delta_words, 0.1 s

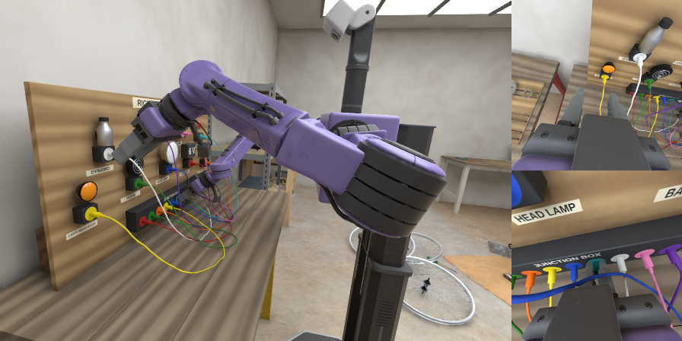R -280 351 962, -75 64 15, 21 1 98, 12. L -252 94 501, -75 64 16, 21 0 98, 45. Base. Camera 435, 1 22 97, 100 -6 0

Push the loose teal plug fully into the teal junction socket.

R right 3 near 1 tipaway 0 close 12 L right 0 B500500500
